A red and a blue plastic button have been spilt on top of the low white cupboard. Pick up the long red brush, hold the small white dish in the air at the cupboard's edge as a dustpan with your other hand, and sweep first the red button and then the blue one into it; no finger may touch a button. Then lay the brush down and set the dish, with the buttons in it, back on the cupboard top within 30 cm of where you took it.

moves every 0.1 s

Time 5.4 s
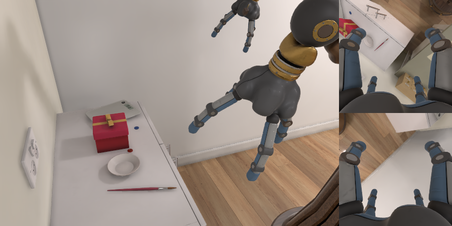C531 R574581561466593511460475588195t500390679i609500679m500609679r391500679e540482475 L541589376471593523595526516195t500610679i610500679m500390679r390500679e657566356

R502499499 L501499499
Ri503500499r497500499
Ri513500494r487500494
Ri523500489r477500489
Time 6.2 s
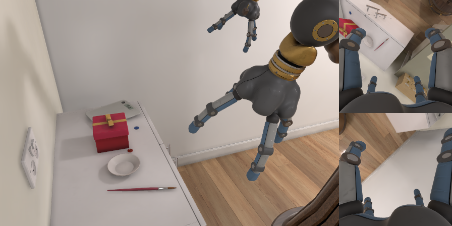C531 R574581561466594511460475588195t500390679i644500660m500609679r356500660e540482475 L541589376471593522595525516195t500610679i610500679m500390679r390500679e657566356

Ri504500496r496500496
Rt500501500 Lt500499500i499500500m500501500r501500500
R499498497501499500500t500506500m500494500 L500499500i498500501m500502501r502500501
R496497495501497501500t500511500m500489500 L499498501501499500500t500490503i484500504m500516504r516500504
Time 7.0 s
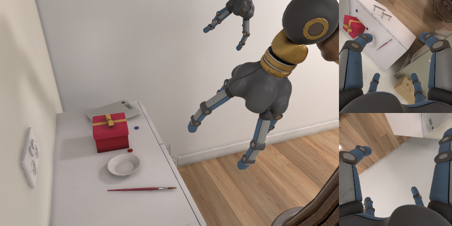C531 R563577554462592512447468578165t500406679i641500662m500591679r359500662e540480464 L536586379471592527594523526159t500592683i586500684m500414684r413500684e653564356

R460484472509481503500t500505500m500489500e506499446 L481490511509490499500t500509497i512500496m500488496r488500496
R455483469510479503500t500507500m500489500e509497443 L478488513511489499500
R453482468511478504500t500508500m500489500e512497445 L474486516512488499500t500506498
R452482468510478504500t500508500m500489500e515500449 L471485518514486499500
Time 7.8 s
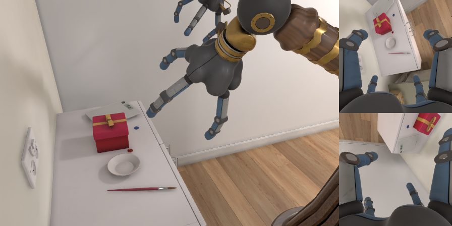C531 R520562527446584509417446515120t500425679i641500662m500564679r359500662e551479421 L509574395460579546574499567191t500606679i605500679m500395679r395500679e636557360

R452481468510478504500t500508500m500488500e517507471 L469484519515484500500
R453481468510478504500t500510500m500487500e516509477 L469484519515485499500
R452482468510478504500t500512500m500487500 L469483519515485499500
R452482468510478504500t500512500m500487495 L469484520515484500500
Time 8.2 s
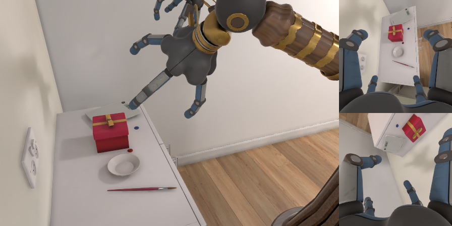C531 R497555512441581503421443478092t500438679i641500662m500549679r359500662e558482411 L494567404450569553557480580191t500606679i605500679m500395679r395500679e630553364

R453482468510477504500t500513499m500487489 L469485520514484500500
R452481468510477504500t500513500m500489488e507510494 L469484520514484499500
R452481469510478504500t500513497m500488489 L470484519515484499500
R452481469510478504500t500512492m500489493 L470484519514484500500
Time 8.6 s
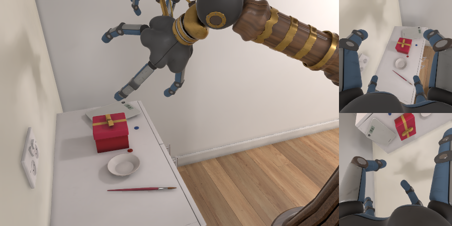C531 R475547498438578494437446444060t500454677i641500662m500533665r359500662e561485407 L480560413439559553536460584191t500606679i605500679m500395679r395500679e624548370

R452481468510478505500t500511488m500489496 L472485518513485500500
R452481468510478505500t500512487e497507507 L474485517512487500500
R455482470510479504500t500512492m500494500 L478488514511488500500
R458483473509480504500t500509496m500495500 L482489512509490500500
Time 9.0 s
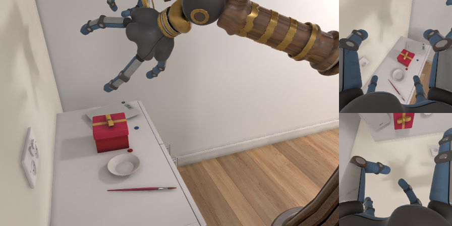C531 R454539484438577485463454419035t500470664i641500662m500524663r359500662e559486410 L468555421430551551519445581191t500606679i605500679m500395679r395500679e619544376

R465485478507483504500t500506499m500495500 L486491509507491500500
R473488482506487503500t500504500 L489493508506493500500
R481491488504491502500t500504500 L493495505504495500500
R489493492503495502500t500505500 L496495503503497500500
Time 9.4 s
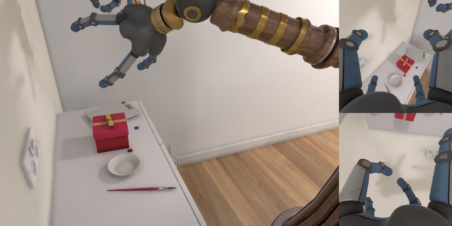C531 R442535477439577480480460410025t500476663i641500662m500520663r359500662e556485414 L462552424426547548511438578191t500606679i605500679m500395679r395500679e617541380

R495495496501497502500t500503498m500497498 L499496501
R500497498500499501500t500506495i502500499m500490493r498500499 L501498500
Rt500501499i505500496m500498499r495500496
Rt500504498i502500498m500494496r498500498
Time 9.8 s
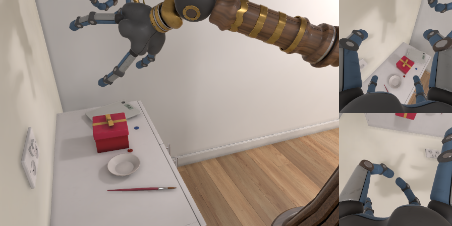C531 R441535476439576479482461410015t500480660i644500660m500515659r356500660e556485415 L462552424426547548511437577191t500606679i605500679m500395679r395500679e616540380

Rt500507497i496500503m500492495r504500503
Rt500500502i502500498m500505503r498500498
hold
R503498499 L503498498
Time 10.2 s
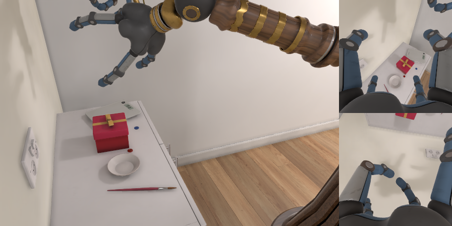C531 R441535477439576479482461410016t500481662i645500658m500517661r355500658e556485415 L462552424426547548511437577191t500606679i605500679m500395679r395500679e616540380

R503497499 L504498498
hold
hold
hold
R502500500 L501499499
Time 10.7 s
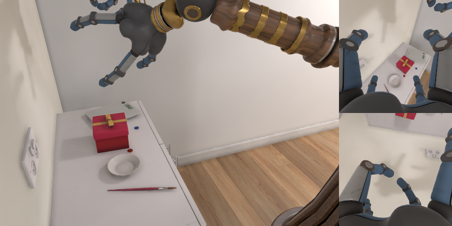C531 R441534476439576479482461410019t500481662i646500658m500519662r354500658e556485414 L462552424426547548511437577191t500606679i605500679m500395679r395500679e617541380

R502502500e499508504 L501502499e496500501
R502506499e499512504 L502506499e497505501
R502510499e499514503 L502511500e497509500
R502513499e499515503 L502513499e497512499
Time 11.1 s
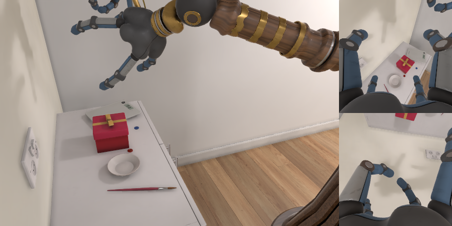C531 R441538477439576479482461410019t500481662i646500658m500519662r354500658e556489415 L462555424426547548511437577191t500606679i605500679m500395679r395500679e617544381

R502517499e499519503 L502517499e497515499
R502520499e499521503 L502520499e497517499
R502523499e499523503 L502523499e497518499
R501523499e499523503 L502524499e497518500
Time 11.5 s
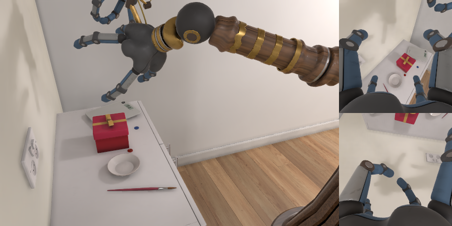C531 R441547477439576479482461410019t500481662i646500658m500519662r354500658e556498415 L462564424426547548511438577191t500606679i605500679m500395679r395500679e617552380

R501522499e499522503 L501522499e497518500
R502519500e498522503 L501519500e496518500
R502519500e499523503 L502519499e496519499
R502519499e499522503 L502520499e497519499
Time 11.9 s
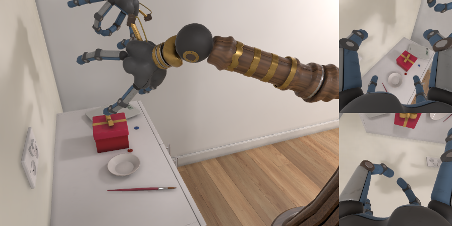C531 R441557477439576479482461410019t500481662i646500658m500519662r354500658e556508415 L462574424426547548511437577191t500606679i605500679m500395679r395500679e617562380

R502520499e499522503 L502520499e497518500
R502520499e499522503 L502520500e497518500
R502519500e498521503 L502519500e497518500
R501519499e498521503 L501520499e497518500
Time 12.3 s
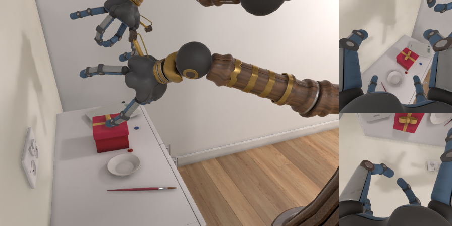C531 R441567477439576479482461410019t500481662i646500658m500519662r354500658e556517415 L462584424426547548511437577191t500606679i605500679m500395679r395500679e617571380

R501520499e499522503 L501520499e497518499
R502519499e499522503 L502519499e497518499
R502518500e499521503 L502518499e497518500
R502519500e499522503 L502519500e497518500
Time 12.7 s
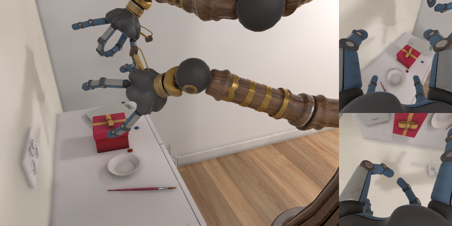C531 R441576477439576479482461410019t500481662i646500658m500519662r354500658e556526415 L462593424426547548511437577191t500606679i605500679m500395679r395500679e617581380

R502520499e499522503 L502521500e497518499
R501519499e499521503 L501520499e497518499
R501519499e499521503 L501519499e497518500
R502520500e499522503 L502519499e497518500
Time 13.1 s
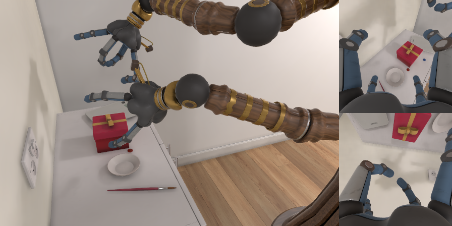C531 R441585476439576479482461410019t500481662i646500658m500519662r354500658e556536415 L462603424426547548511437577191t500606679i605500679m500395679r395500679e617590380

R502518500e499521503 L502518500e497518500
R502519499e499522503 L502520500e497518500
R502518499e499521502 L501518499e497518500
R501521499e499522503 L501521499e497519499
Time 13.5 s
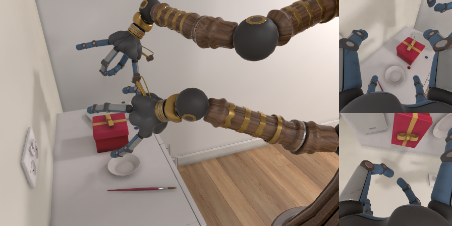C531 R441595477439576479482461410019t500481662i646500658m500519662r354500658e556545415 L462612424426547548511437577191t500606679i605500679m500395679r395500679e617599381

R501521499e499523503 L501521499e497519499
R502520500e499522503 L502520499e498519500
R502518500e499521502 L502518500e497518500
R502518499e499521503 L502519500e497518500
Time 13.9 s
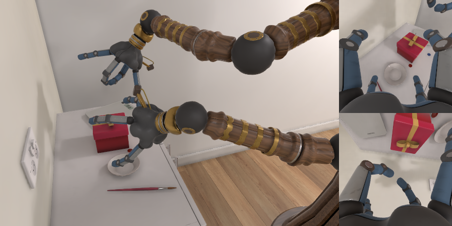C531 R441604477439576479482461410019t500481662i646500658m500519662r354500658e556554415 L462621424426547548511437577191t500606679i605500679m500395679r395500679e617608380

R501519499e499522503 L501519499e497518500
R501518499e499521503 L501518499e497518500
R501515500e498519502 L501515499e497518500
R502510500e498516502 L502511500e497514500
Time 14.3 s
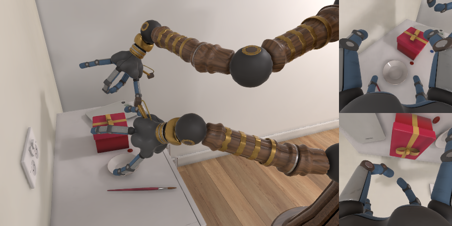C531 R441612476439576479482461410019t500481662i646500658m500519662r354500658e556563415 L462629424426547548511437577191t500606679i605500679m500395679r395500679e617618381

R502506500e499511502 L502507500e497508499
R502503499
hold
hold
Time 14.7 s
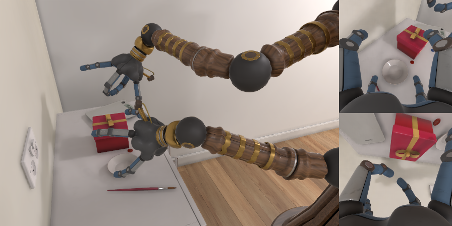C531 R441614476439576479482461410019t500481662i646500658m500519662r354500658e556565415 L462631424426547548511437577191t500606679i605500679m500395679r395500679e617620380

hold
L500502500
L498504501
L496506502
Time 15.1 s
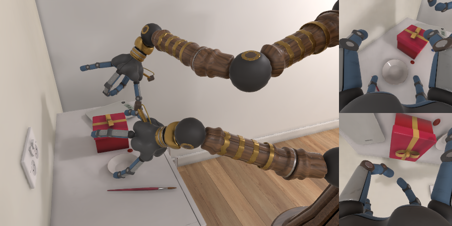C531 R441614476439576479482461410019t500481662i646500658m500519662r354500658e556565415 L461633424426547548511437577191t500606679i605500679m500395679r395500679e616620381

L493508503
L491510504
L491511505
L493511505500499500500
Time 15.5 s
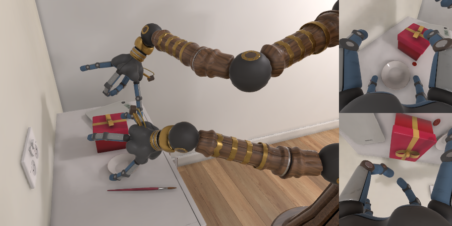C531 R441614476439576479482461410019t500481662i646500658m500519662r354500658e556566415 L457637426426547548511437577191t500606679i605500679m500395679r395500679e613617381

L494510504
L495507504
L496505502
L498503501
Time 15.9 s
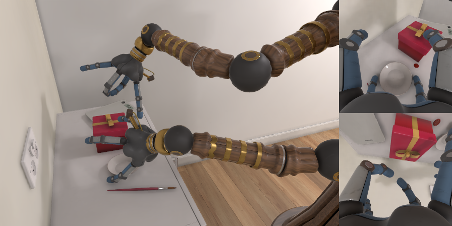C531 R441614476439576479482461410019t500481662i646500658m500519662r354500658e556566415 L454641428426547548510437577191t500606679i605500679m500395679r395500679e611614382

L500502501
hold
L501499500
hold
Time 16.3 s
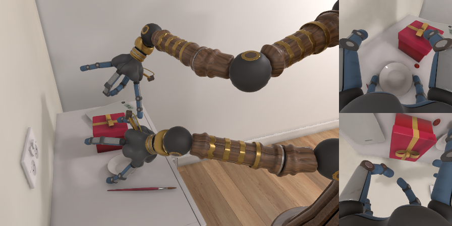C531 R441614476439576479482461410019t500481662i646500658m500519662r354500658e556566415 L454642429426547548510437577191t500606679i605500679m500395679r395500679e610614382

hold
Lt500496500i498500500m500502500r502500500
Lt500491500i492500500m500508500r508500500
L502499499t500488500i489500500m500511500r511500500
Lt500490500i489500500m500511500r511500500
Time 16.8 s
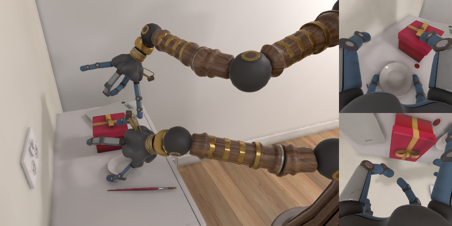C531 R441614476439576479482461410019t500481662i646500658m500519662r354500658e556566415 L454642429426547548510437577171t500595679i596500679m500404679r404500679e610614382

Lt500494500i491500500m500509500r509500500
Lt500496500i496500500m500504500r504500500
Lt500501500i500500499m500500499r501500500
Lt500504501i496500501m500504501r504500501
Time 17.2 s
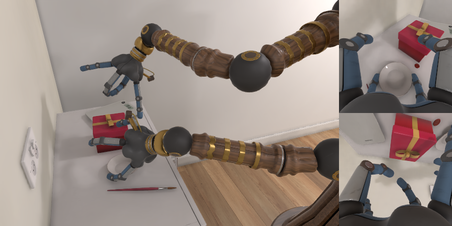C531 R441615476439576479482461410019t500481662i646500658m500519662r354500658e556566415 L454642429426547548510437577163t500591679i591500679m500409679r409500679e610614382

Lt500501501i491500501m500510501r510500501
Lt500497501i488500501m500513501r513500501
Li491500501
Lt500492500i490500500m498515500r514498500
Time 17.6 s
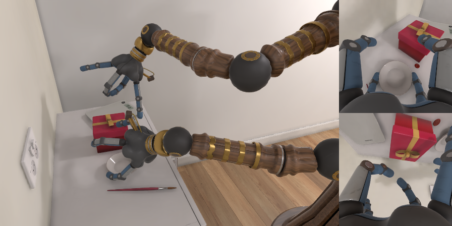C531 R441615476439576479482461410019t500481662i646500658m500519662r354500658e556566415 L454642429426547548510437577156t500590680i579500680m503414679r414503680e610614382

Lt500498499i508500499m497498500r497497500
L502499500m495496499r496496499
L502500500i511500499m494495499r495495499
Lr499497499
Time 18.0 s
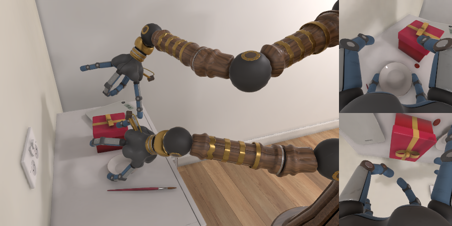C531 R441614476439576479482461410019t500481662i646500658m500519662r354500658e556566415 L454643429426547548510437577159t500588679i587500679m500410678r410500678e610614382

L502501499m497500500r500497500
Lr501498500
L501502499m498501501
L501502499m498502501r502498501
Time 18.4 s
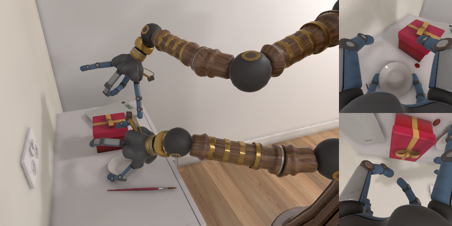C531 R441614476439576479482461410019t500481662i646500658m500519662r354500658e556566415 L454643429426547548510437577159t500588679i588500679m500409679r410500678e610614382

hold
L502501500r503498501
Lm498503500
hold
Lm497503500r503497500
Lm497503500
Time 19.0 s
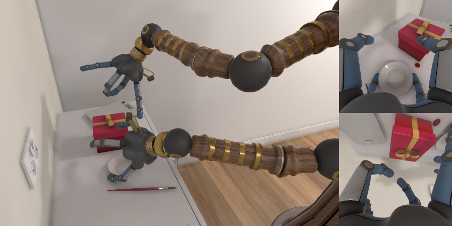C531 R441615476439576479482461410019t500481662i646500658m500519662r354500658e556566415 L454644429426547548510438577158t500588679i588500679m500410679r411501679e610614382

Lr503497500
Lm497504500r503497500
R500498499501499499500 L501496499
R498497499502499498500 L501493499499500500500m497504501r504496501
R495495498502498496500 L501487500499500499500m497504501
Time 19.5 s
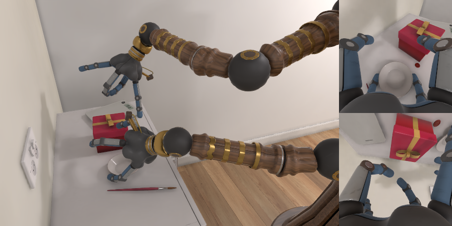C531 R440614476441578480482463409019t500481662i646500658m500519662r354500658e555565415 L454643428426548547510438578159t500588679i588500679m500410678r409499679e610614382

R493494496503497494500 L502482502499500498500m497505501
R491493496504496492500 L507481504499499498500r506498501
R490492496505495492500 L514483507499499498500m497506501
R489491496505495492500 L525489513499498497500m497507501r507498500
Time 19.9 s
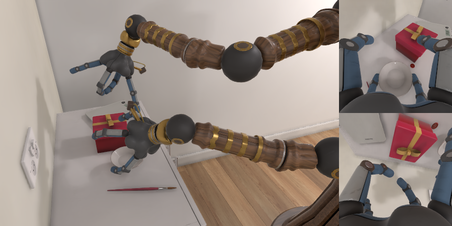C531 R436612475452586481484471406019t500481662i646500658m500519662r354500657e551561421 L458636431427551546507439579159t500588679i588500679m500410679r410499679e611614384

R490492495505495491500 L533493517500497498500
R491492494505495492500 L541499522500497498500r507498500
R492493492505495493500 L545501524500497498500m497507501
R497498483505496493500 L546501525500496498500m497508501
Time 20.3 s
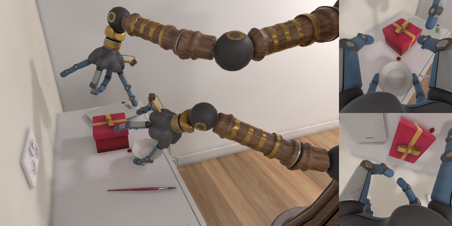C531 R432610472465592485488480403019t500481662i646500658m500519662r354500657e547556429 L476636441427554542501439579159t500588679i588500679m500410679r411500678e624624388

R503503474504497494500 L546502524501496498500r507497501
R509507463503497495500 L546502524501496498500
R513511455503497495500 L546503524500497498500
R516514451503497496500e512512478 L543504525500498499500
